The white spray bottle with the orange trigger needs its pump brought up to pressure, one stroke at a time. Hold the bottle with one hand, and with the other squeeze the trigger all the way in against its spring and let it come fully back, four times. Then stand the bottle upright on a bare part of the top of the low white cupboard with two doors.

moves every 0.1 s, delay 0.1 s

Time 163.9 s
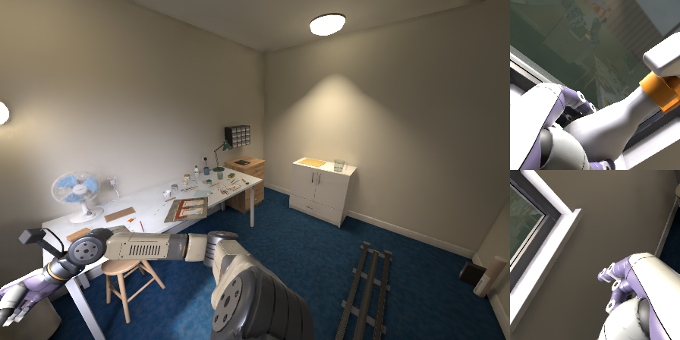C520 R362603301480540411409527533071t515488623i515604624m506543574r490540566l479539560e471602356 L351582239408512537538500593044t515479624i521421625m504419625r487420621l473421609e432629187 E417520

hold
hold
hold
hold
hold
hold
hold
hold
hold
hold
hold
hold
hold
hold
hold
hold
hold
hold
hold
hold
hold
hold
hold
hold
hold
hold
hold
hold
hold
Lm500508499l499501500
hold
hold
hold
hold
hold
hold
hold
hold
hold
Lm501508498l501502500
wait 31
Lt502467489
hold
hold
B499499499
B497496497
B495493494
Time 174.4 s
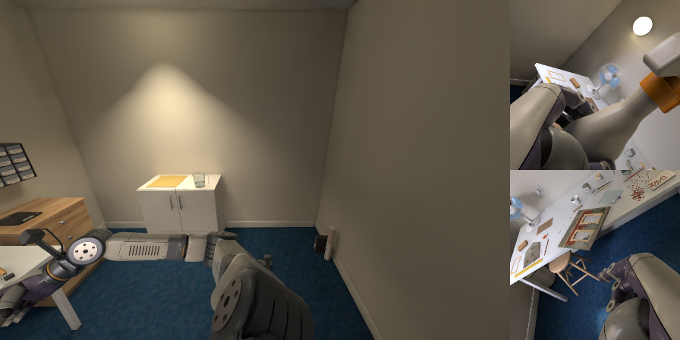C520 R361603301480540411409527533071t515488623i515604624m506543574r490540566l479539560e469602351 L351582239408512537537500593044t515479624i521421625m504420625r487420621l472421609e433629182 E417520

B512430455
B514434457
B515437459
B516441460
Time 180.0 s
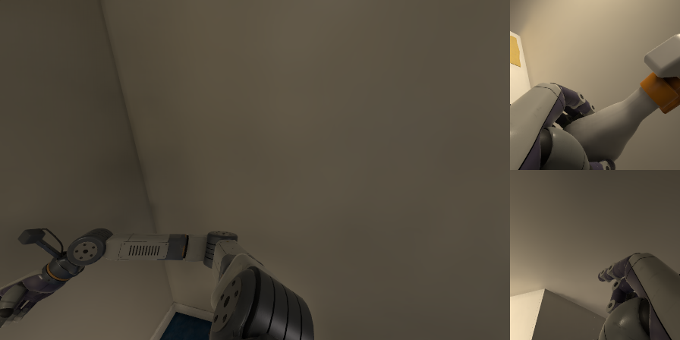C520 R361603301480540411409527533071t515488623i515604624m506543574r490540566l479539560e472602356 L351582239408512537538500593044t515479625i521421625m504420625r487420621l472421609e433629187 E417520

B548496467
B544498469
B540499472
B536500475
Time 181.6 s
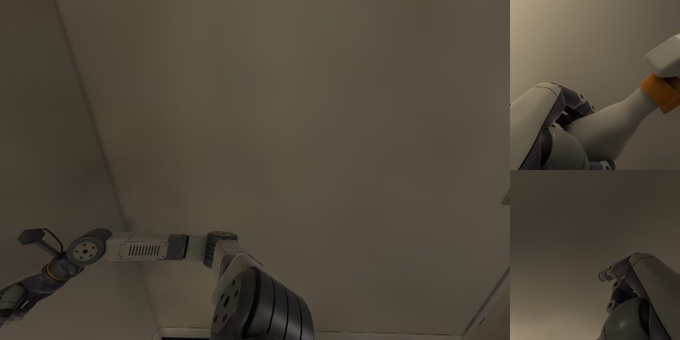C520 R361603301480540411409527533071t515488623i515604624m506543574r490540566l479539560e471602356 L351582239408512537538500593044t515479625i521421625m504420625r487420621l472421609e432629187 E417520

hold
hold
hold
R500502500 L500501500
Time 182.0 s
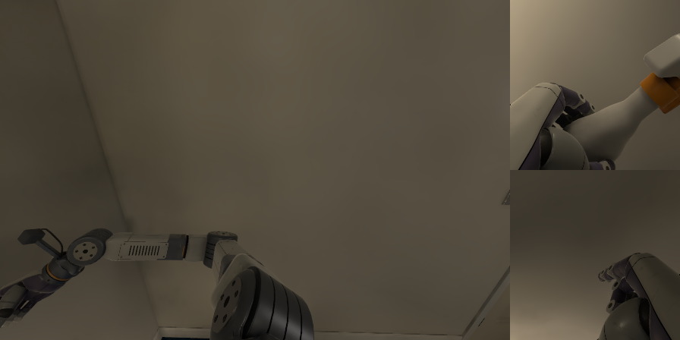C520 R361603301480540411409527533071t515488623i515604624m506543574r490540566l479539560e471602356 L351582239408512537538500593044t515479625i521421625m504420625r487420621l472421609e432629187 E417520

R500505500e500505500 L500505500e500505500
R501510500e500511500 L501509500e500510500
R501514500e500516500 L501513500e499516501
R501518500e500519500 L501517500e499519501
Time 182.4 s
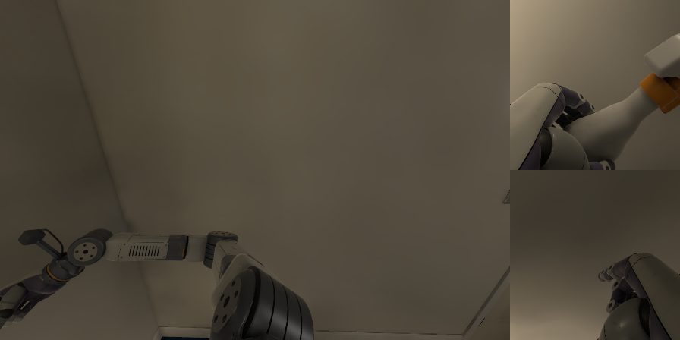C520 R361603301480540411409527533071t515488623i515604624m506543574r490540566l479539560e471601356 L351583239408512537538500593044t515479625i521421625m504420625r487420621l472421609e432628187 E417520

R500522500e500522500 L501522500e500522500
R500526500e501524500 L501526500e501524499
R500529500e501525499 L500527500e502525499
R501526500e501525500 L500525500e501524500
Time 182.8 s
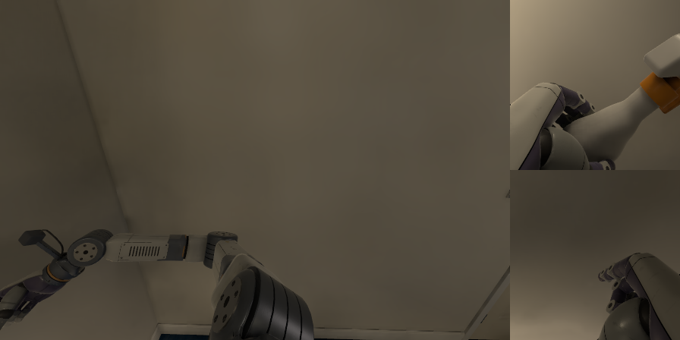C520 R361604301480540411409527533071t515488623i515604624m506543574r490540566l479539560e471601356 L351583239408512537538500593044t515479625i521421625m504420625r487420621l472421609e433628186 E417520

R501524500e501524500 L501523500e500524500
R501522500e500524500 L501522500e500523500
R501522500e500523500 L501521500e499522500
R501522500e500523500 L501521499e500522500
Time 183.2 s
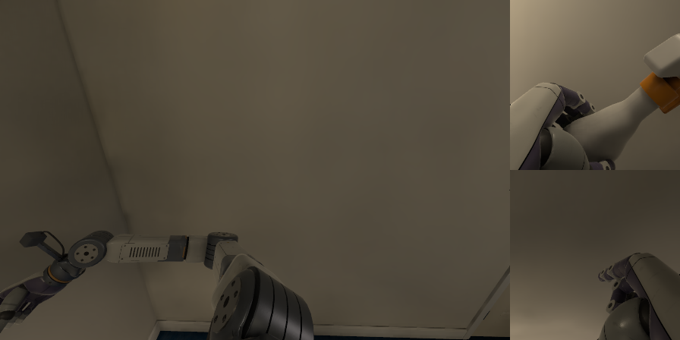C520 R361605301480540411409527533071t515488623i515604624m506543574r490540566l479539560e472603356 L351584239408512537538500593044t515479625i521421625m504420625r487420621l472421609e433630186 E417520

R500522500e500522500 L501521500e499522500
R500523500e500523500 L501522500e500523500
R500522500e500523500 L501521500e499523501
R501523500e500524500 L501522500e500524501
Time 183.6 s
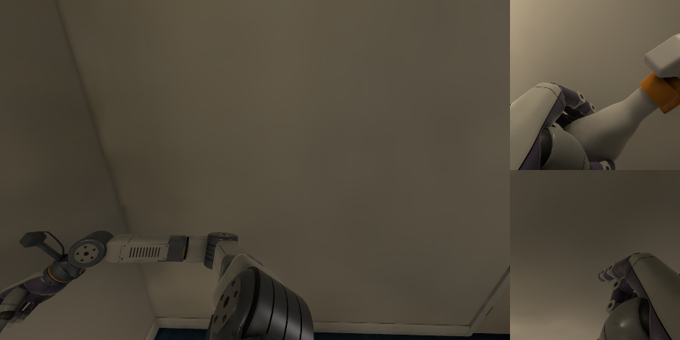C520 R361605301480540411409527533071t515488623i515604624m506543574r490540566l479539560e472602356 L351584239408512537538500593044t515479625i521421625m504420625r487420621l472421609e433629186 E417520

R501522500e500523500 L501522500e499523501
R501524500e500523500 L500523500e500523500
R501523500e500523500 L500522500e500523500
R501523500e500523500 L501521500e499523500
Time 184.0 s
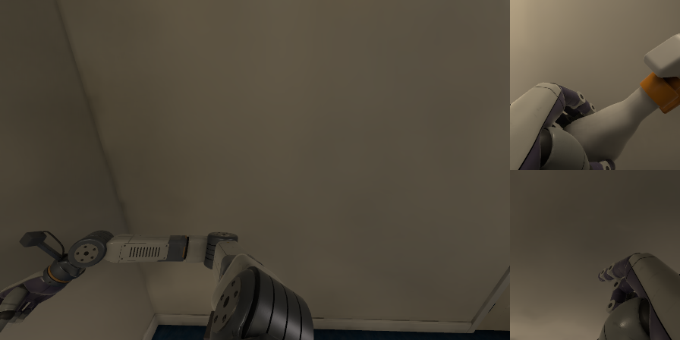C520 R361605301480540411409527533071t515488623i515604624m506543574r490540566l479539560e472602356 L351584239408512537538500593044t515479625i521421625m504420625r487420621l472421609e433629186 E417520

R500522500e500523500 L501522500e499523500
R500522500e499523500 L501521500e499523500
R500523500e500523500 L500522500t504467489l499502500e500523500
R501523500e500523500 L501522500e500523500
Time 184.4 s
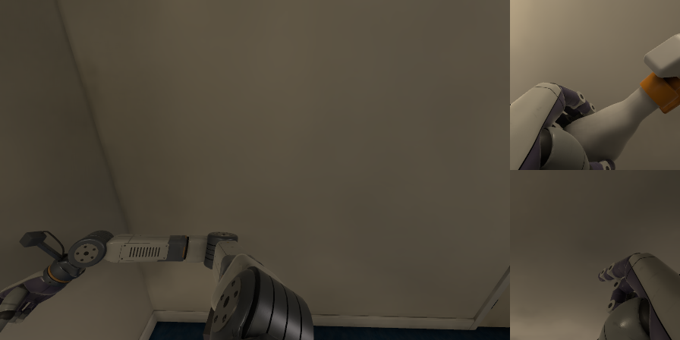C520 R361605301480540411409527533071t515488623i515604624m506543574r490540566l479539560e472601356 L351584239408512537538500593044t515479625i521421625m504420625r487420621l472421609e433629186 E417520

R501523500e500523500 L501522500e500523500
R501522500e500524500 L501522500e500523500
R500522500e500523500 L500521500m500508498l501500500e499523501
R500523500e500524500 L500522500e500523500
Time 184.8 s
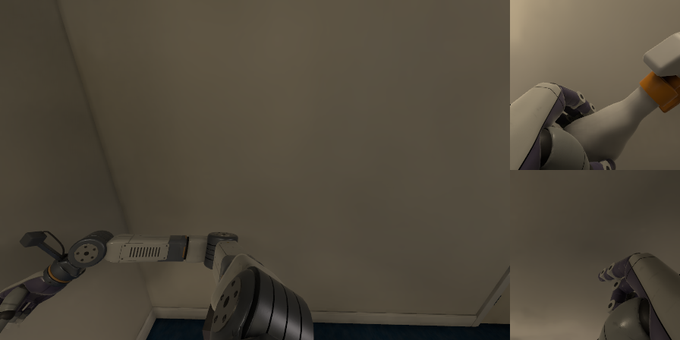C520 R361605301480540411409527533071t515488623i515604624m506543574r490540566l479539560e472603356 L351584239408512537538500593044t516479625i521420625m504420625r487420621l472422609e433630186 E417520

R500523500e500523500 L501522500e500523500
R501523500e500523500 L501522500e500523500
R501522500e500523500 L501521500e499523500
R501522500e500523500 L501521500e499523501
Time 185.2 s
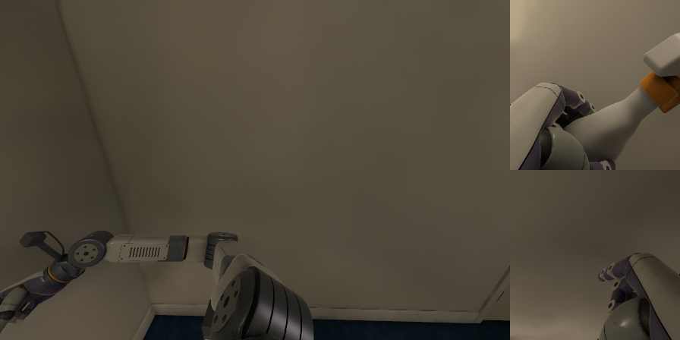C520 R361605301480540411409527533071t515488623i515604624m506543574r490540566l479539560e472603356 L351584239408512537538500593044t516479625i521420625m503420625r487420621l473421609e433630186 E417520

R500519500e499522500 L501518500e498522501
R500516500e499520501 L501515500e497520502
R501511500e499514501 L500510500t503467489r501504500l499502500e498514501
R501506500e500508500 L500505500e499508500
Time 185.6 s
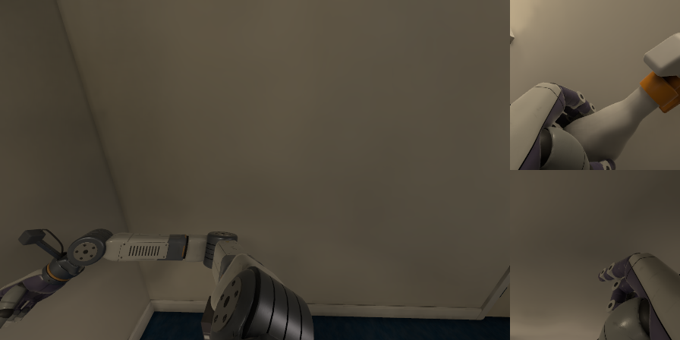C520 R361603301480540411409527533071t515488623i515604624m506543574r490540566l479539560e471602356 L351582239408512537538500593044t516479625i521420625m503420625r487420621l472421609e432629187 E417520

hold
Ll500500501
hold
L501500500
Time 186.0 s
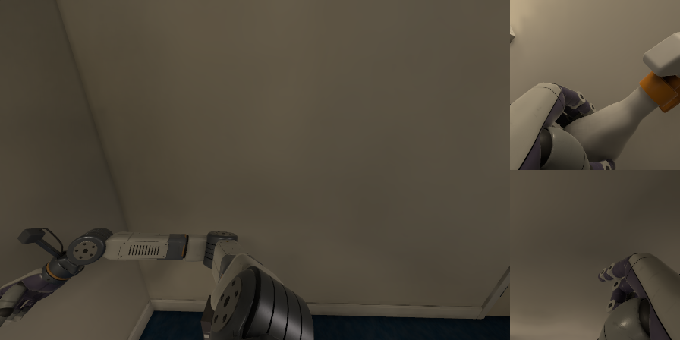C520 R361603301480540411409527533071t515488623i515604624m506543574r490540566l479539560e471602356 L351582239408512537538500593044t515479624i521420625m503420625r488420622l472421609e432629187 E417520

hold
Ll500499499
hold
Ll501500500
Lt503467489m501509498l501504500
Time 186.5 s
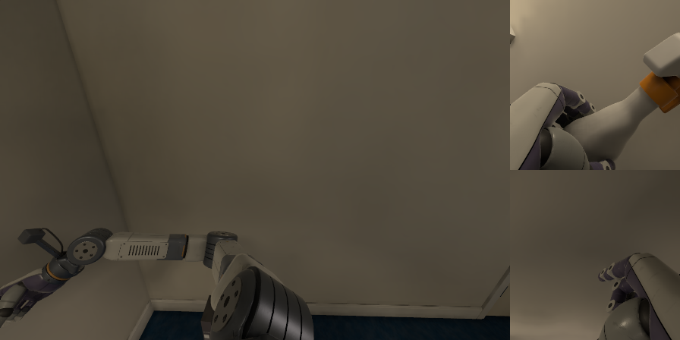C520 R361603301480540411409527533071t515488623i515604624m506543574r490540566l479539560e471602356 L351582239408512537538500593044t515479624i521420625m503419625r488420622l472420609e432629187 E417520

hold
Lr500505499l500502500
E503500
E516501
E537503
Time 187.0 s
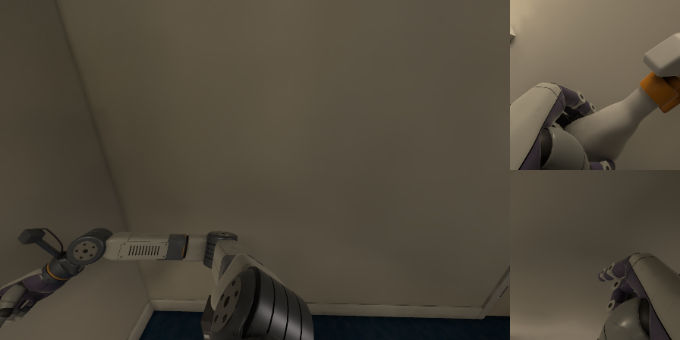C520 R361603301479540411409527533071t515488623i515604624m506543574r490540566l479539560e471602356 L351582239408512538538500593044t515479624i521421625m504420625r487420621l473422609e432629187 E417520

E564506
E592508
E618511
E640512
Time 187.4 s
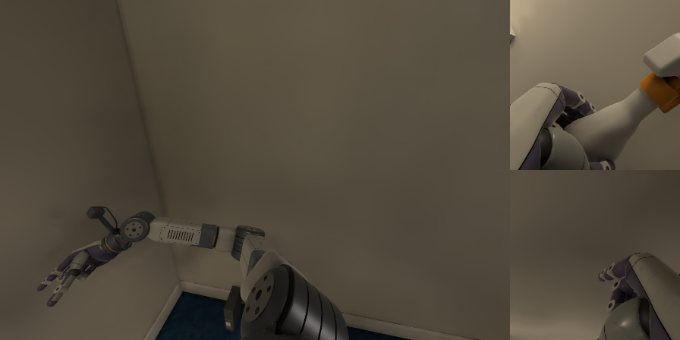C522 R386602335456540420422527556071t515488623i515604624m506543574r490540566l479539560e507602358 L359582278422512561562500579044t515479624i521421625m504420625r487420621l472422609e423629206 E433522

E658514
E671515
R500500499 E679516
E681516
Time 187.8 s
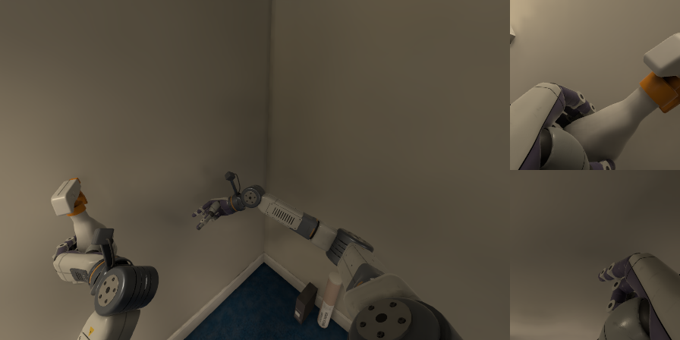C524 R460601378420540456464527589071t515488623i515604624m506543574r490540566l479539560e574601332 L406581344467512594594500533044t515479624i521421625m504420625r487420621l472422609e422628249 E465524

E676516
E667515
E654514
E635512
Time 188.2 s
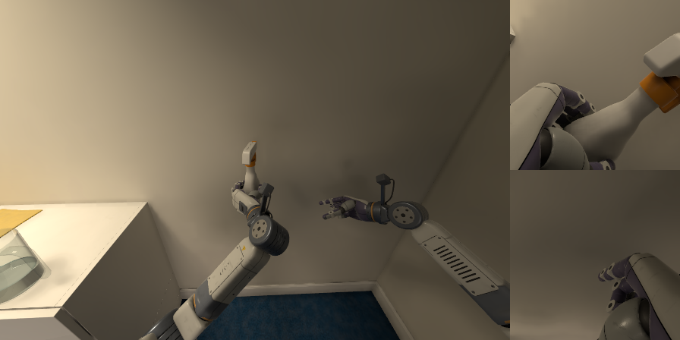C528 R570600363411540523535527590071t515488623i515604624m506543574r490540566l479539560e623599251 L509579375540512591592500460044t515479624i521421625m504420625r487420621l472422609e455626295 E508528

E612510
E585507
E556505
hold
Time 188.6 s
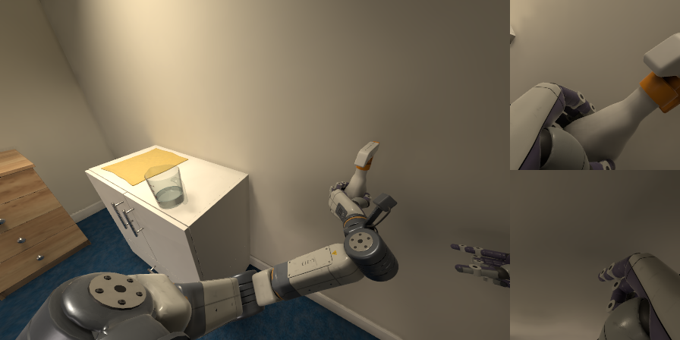C531 R629599304436540566577527558071t515488623i515604624m506543574r490540566l479539560e615598182 L583578347582512556557500418044t515479624i521421625m504420625r487420621l472422609e495625307 E540531

hold
hold
hold
Ll499502500
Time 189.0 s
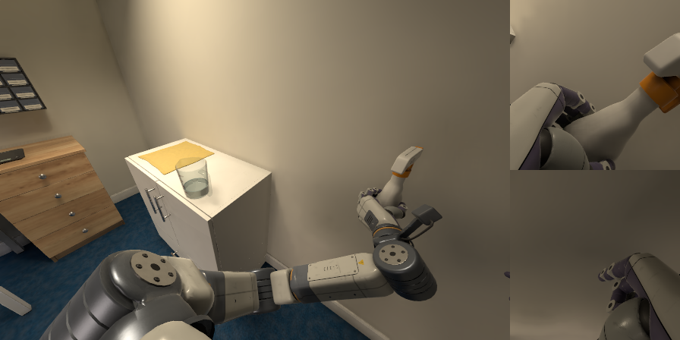C532 R634599294441540570581527552071t515488623i515604624m506543574r490540566l479539560e611598174 L591578340585512551551500414044t515479624i521421625m504420625r487420621l472422609e500625307 E544532

hold
hold
hold
hold
hold
hold
hold
hold
hold
hold
hold
hold
hold
hold
hold
hold
hold
hold
Lt502467489l500501500
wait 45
L496499503500499500500
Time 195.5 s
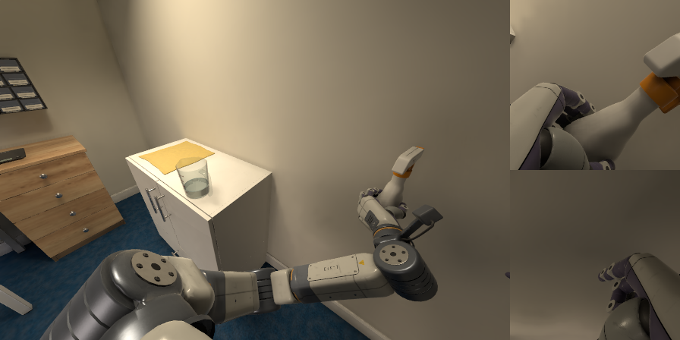C532 R634599294441540570581527552071t515488623i515604624m506543574r490540566l479539560e611598174 L591578340585512551551500414044t515479624i521421625m504420625r487420621l472421609e500625307 E544532

L490499508500497500500
L481499517500495500500
L473499524500493500500e486503510
L465500531500490501500e481503513
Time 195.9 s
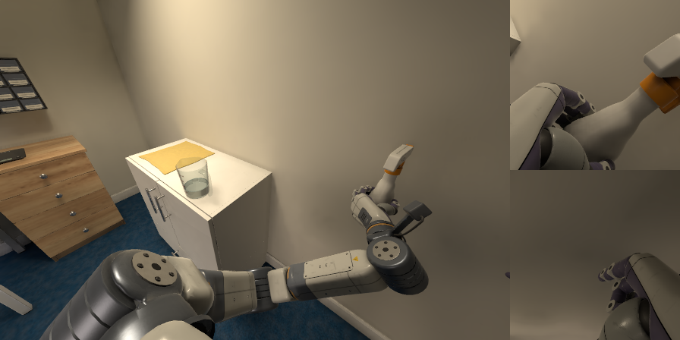C532 R634599294441540570581527552071t515488623i515604624m506543574r490540566l479539560e611598174 L586578345583512554555500416044t515479624i521421625m504420625r487420621l472421609e498626308 E544532

L460500535500489501500e479503514
L458500538500488501500e478503513
L458500538500488500500e478502513
L458500538500487500500e479501513
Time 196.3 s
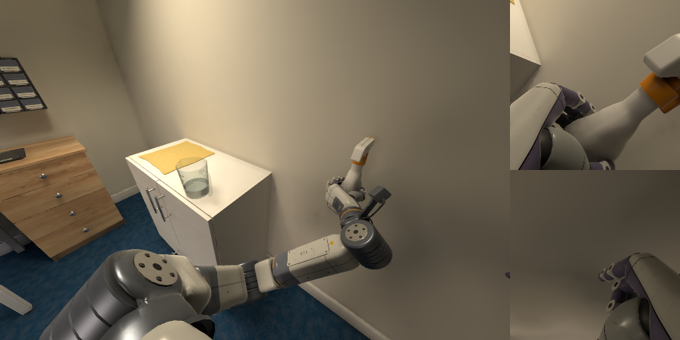C532 R634599294441540570581527552071t515488623i515604624m506543574r490540566l479539560e611598174 L571579359574513566566500425044t515479624i521421625m504420625r487420621l472421609e491627313 E544532

L458500538500488500500e479500513
L458500538500488501500e479500513
L458500537500488501500e479499513
L458500537500487501500e480498512
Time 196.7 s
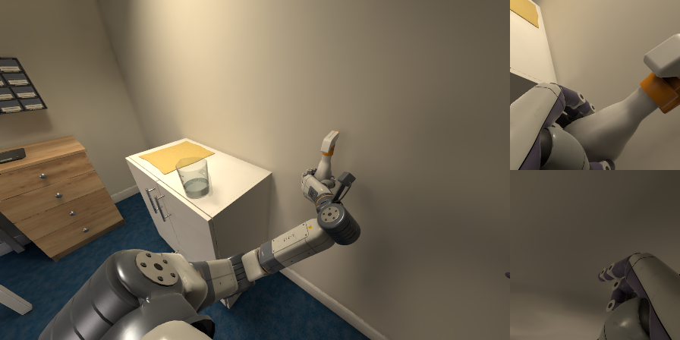C532 R634599294441540570581527552071t515488623i515604624m506543574r490540566l479539560e611598174 L554579375563514577577501436044t515479624i521421625m504420625r487420621l472421609e482627318 E544532

L459500537500488500500e481497511
L458500538500488500500e481496511
L458500539500488500500e481496512
L458500539500488501500e483494512
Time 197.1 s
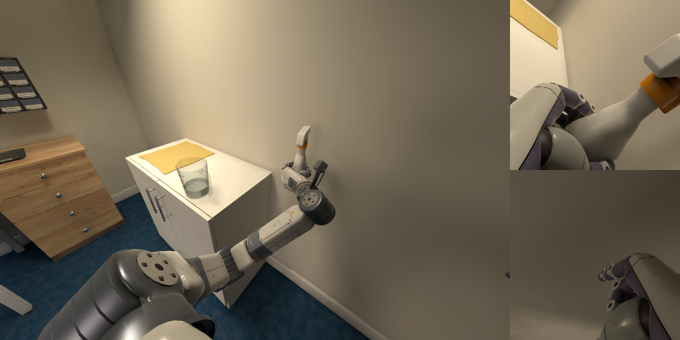C532 R634599294441540570581527552071t515488623i515604624m506543574r490540566l479539560e611598174 L538580390550514586586501450044t515479624i521421625m504420625r487420621l472421609e475626322 E544532

L459500538500488501500e484494512
L459499537500488501500e485493511
L458499538500488500500e486492512
L459499538500488500500e487491512
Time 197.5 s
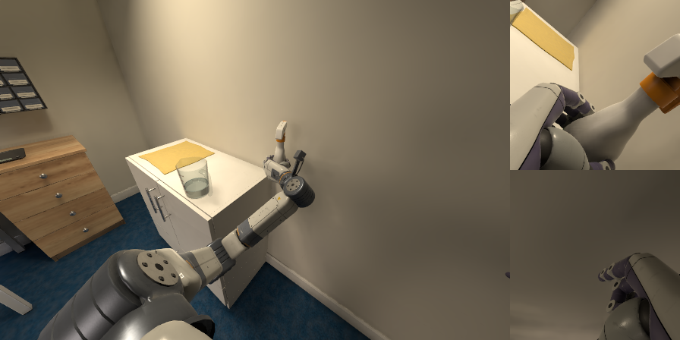C532 R634599294441540570581527552071t515488623i515604624m506543574r490540566l479539560e611598173 L520581408534515593594502466044t515479624i521421625m504420625r487420621l472421609e467623328 E544532

L458500538500487501500e489490512
L459500538500487501500e490490512
L459500537500488501500e491489512
L459501538500488500500e492488512
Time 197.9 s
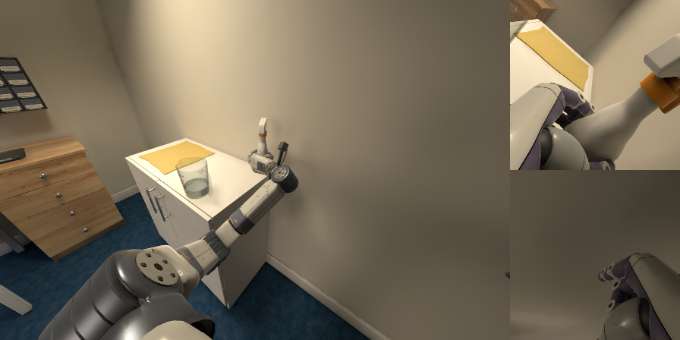C532 R634599294441540570581527552071t515488623i515604624m506543574r490540566l479539560e611598173 L503581423518515597598502481044t515479624i521421625m504420625r487420621l472421609e463619333 E544532

L460502537500489500500e494488512
L464507533500490500500e496490510
L470512527500491501500e496493507
L481520517500494501500
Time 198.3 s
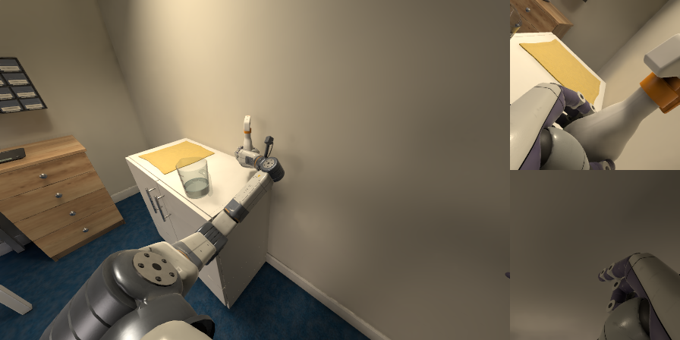C532 R634599294441540570581527552071t515488623i515604624m506543574r490540566l479539560e611598173 L490583436506515599600502494044t515479624i521421625m504420625r487420621l472421609e461616336 E544532

L490527509
L497526502500499500500
L499518500
hold
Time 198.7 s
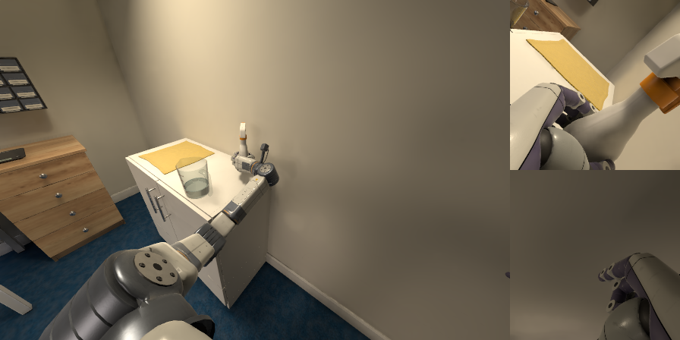C532 R634599294441540570581527552071t515488623i515604624m506543574r490540566l479539560e611598173 L486593440502515599600503498044t515479624i521421625m504420625r487420621l472421609e460617335 E544532

L500502499
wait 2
L500499499t504466489r501504500
L500502499
L500504499
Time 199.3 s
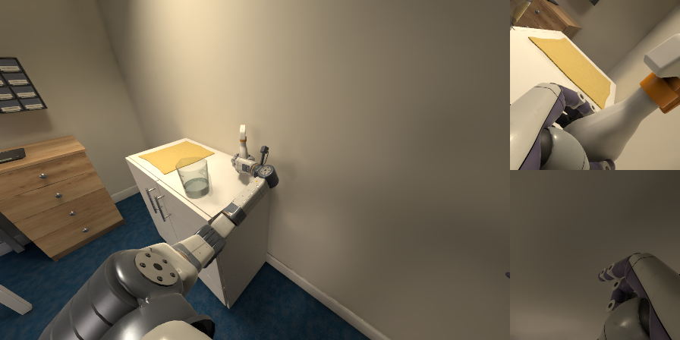C532 R634599294441540570581527552071t515488623i515604624m506543574r490540566l479539560e611598173 L486595440502515599600503498044t515479625i521421625m504420625r488420622l472421609e460618335 E544532

L501505499
L501504499
L500504499
L500505499
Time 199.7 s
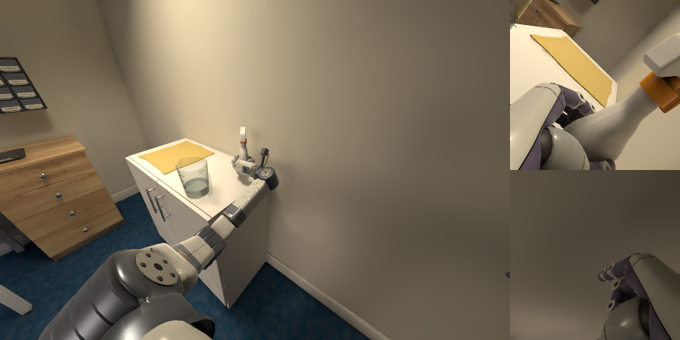C532 R634599294441540570581527552071t515488623i515604624m506543574r490540566l479539560e611598173 L486598440502515599600503498044t515479625i521421625m504420625r488420622l472421609e460618334 E544532

L500505500
L500505500
L500505499
L500499499
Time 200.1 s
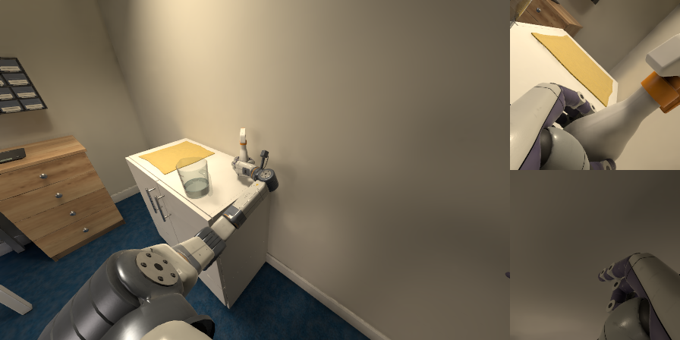C532 R634599294441540570581527552071t515488623i515604624m506543574r490540566l479539560e611598174 L486599440502514599600503498044t516479625i521420625m504420625r488420622l472421609e460619334 E544532

L500498500
hold
Lt501467488i499520496l501502500
hold
hold
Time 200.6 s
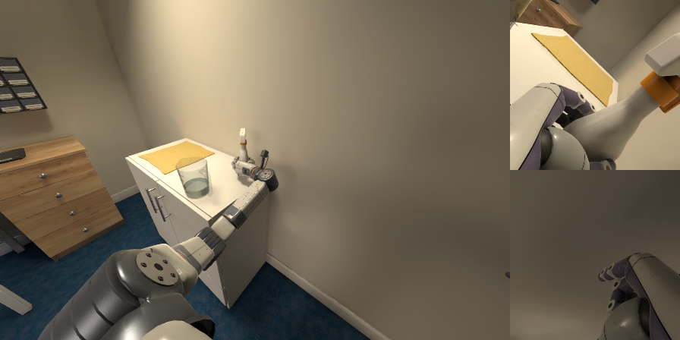C532 R634599294441540570581527552071t515488623i515604624m506543574r490540566l479539560e611598174 L486599440502515599600503498044t516479624i520420625m504420625r488420622l472422609e460619334 E544532

Lt502468490i500519497m501508498
L500500499t501484497i500509499m500504499r500502500l500501500
Lt500501500i500499500m500499500r500499500l500499500
Lt500502500i500497500m500498500r500497500l500497500
Lt500503500i500496500m500496500r500495500l500495500
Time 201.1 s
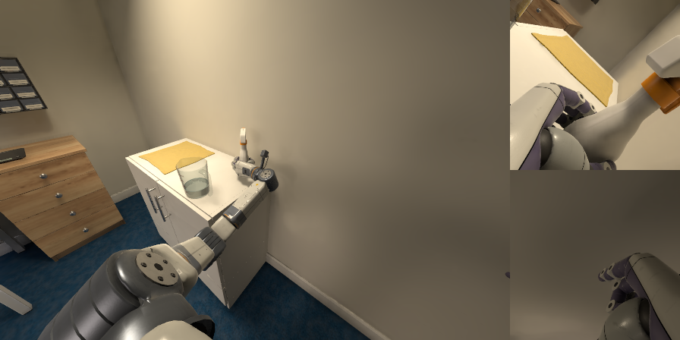C532 R634599294441540570581527552071t515488623i515604624m506543574r490540566l479539560e611598174 L486599440502515599600503498048t515481625i521419625m504418625r488418622l472420609e460619334 E544532

Lt500515499i500489500m500489500r500489500l500489500
Lt500526499i500483501m500481501r500482500l500483497
Lt500519500i500488500m500487501r500488500
L500500500t500508500i500496499m500496500r500496500
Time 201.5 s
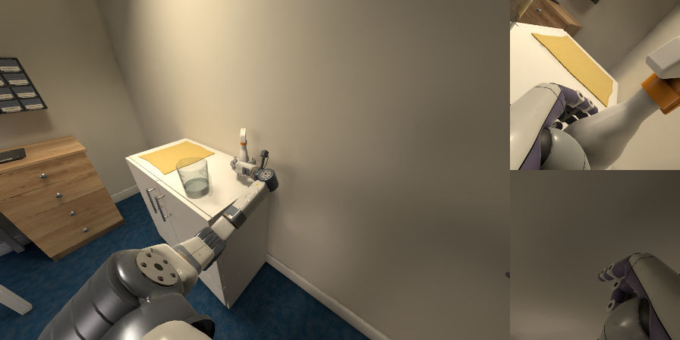C532 R634599294441540570581527552071t515488623i515604624m506543574r490540566l479539560e611598174 L486599440502515599600503498083t515501625i521403626m504403626r488403622l472405607e460619334 E544532

Li500501499
hold
L500499497
L500498491
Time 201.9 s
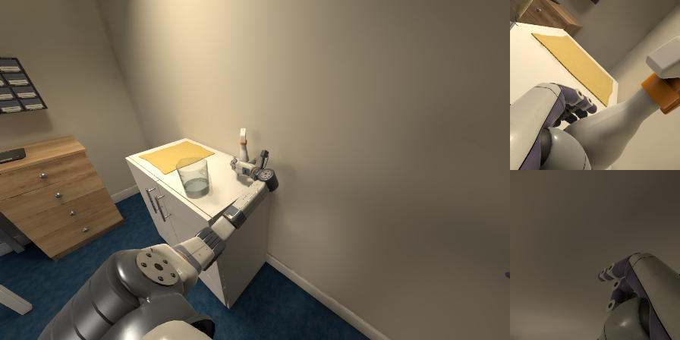C532 R634599294441540570581527552071t515488623i515604624m506543574r490540566l479539560e611598174 L486599440502515599600503498086t515504625i521403625m504402625r488402622l472402606e460619333 E544532

L500497481
L499496472
L500492466
L500489464
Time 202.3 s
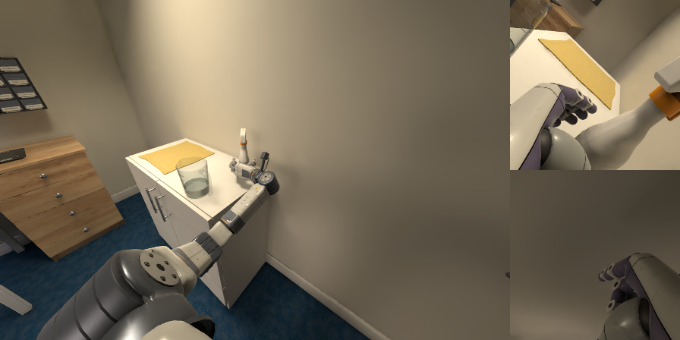C532 R634599294441540570581527552071t515488623i515604624m506543574r490540566l479539560e611598174 L486597430502515599600503498086t515504625i521403625m504402625r488402622l472402606e457623329 E544532

L500482462e491507490
L500474462e493504495
L500467463e496501499
L501465467e504501500
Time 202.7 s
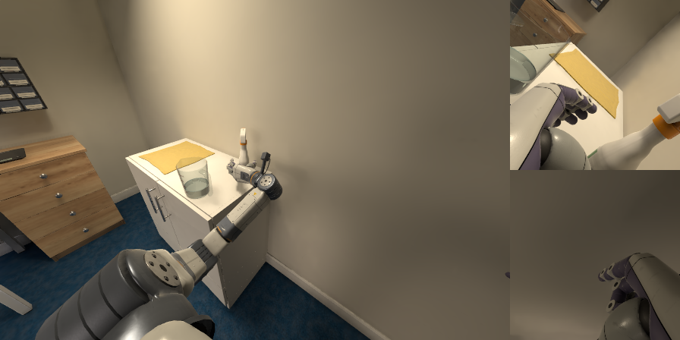C532 R634599294441540570581527552071t515488623i515604624m506543574r490540566l479539560e611598174 L486589417502515599600503498086t515504625i521403625m504402625r488402622l472402606e454625327 E544532

L501471474e511502497
L500479483e513504496
L500489491e510503496
hold
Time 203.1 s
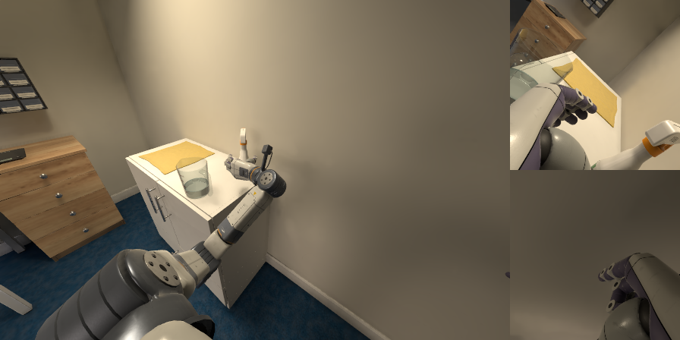C532 R634599294441540570581527552071t515488623i515604624m506543574r490540566l479539560e611598174 L485579408502515599600503498086t515504625i521403625m504402625r488402622l472402606e457626325 E544532

hold
hold
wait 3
L501500501
hold
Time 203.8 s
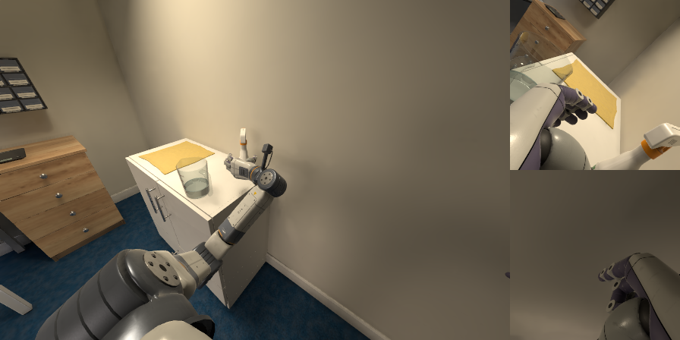C532 R634599294441540570581527552071t515488623i515604624m506543574r490540566l479539560e611598174 L486579407501515599600503498086t515504625i521403625m504402625r488402622l472402606e458626325 E544532

hold
hold
hold
hold
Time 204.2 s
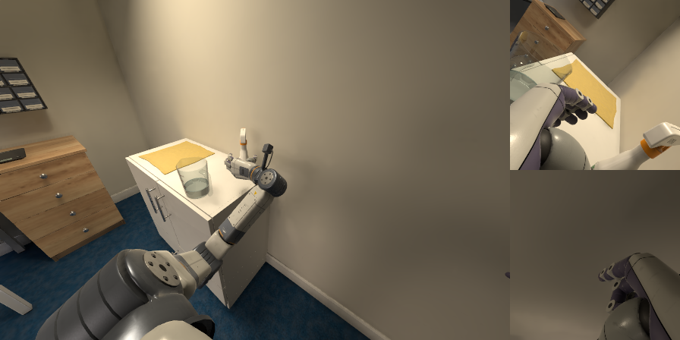C532 R634599294441540570581527552071t515488623i515604624m506543574r490540566l479539560e611598174 L486579408502515599600503498086t515504625i521403625m504402625r488402622l472402606e458626325 E544532

hold
hold
hold
hold
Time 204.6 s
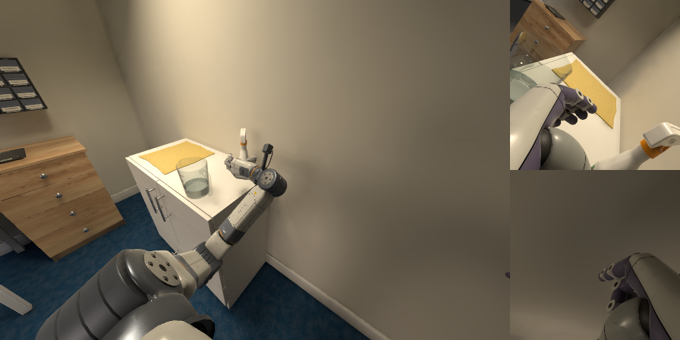C532 R634599294441540570581527552071t515488623i515604624m506543574r490540566l479539560e611598174 L486579408502515599600503498086t515504625i521403625m504402625r488402622l472402606e458626325 E544532

done
